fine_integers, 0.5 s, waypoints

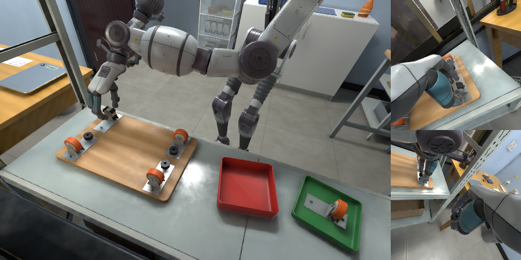R 553 -325 845, 0 1 -100, 94 -34 0, 18, tips 22 39 152, 33 79 154, 9 76 154. L 772 -186 779, 1 0 -100, -95 -32 -1, 48, tips 21 -24 153, 33 -92 155, 9 -92 155. Base. Camera 1033 414 1253, -58 -43 -69, -65 76 7
55350,-32542,84502,-25630,-18084,-55,1845,2179,3867,15245,3313,7863,15390,905,7641,15418,77169,-18646,77944,-25513,18237,-62,4766,2116,-2381,15305,3321,-9168,15478,885,-9205,15480,0,0,0

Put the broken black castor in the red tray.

55341,-32574,84525,-25539,-18146,-57,276,2281,5669,14746,3213,7014,15190,806,6790,15018,77169,-18646,76144,-25520,18299,-83,3632,2165,-3050,15277,3319,-8490,15441,883,-8439,15444,-5,-16,-8
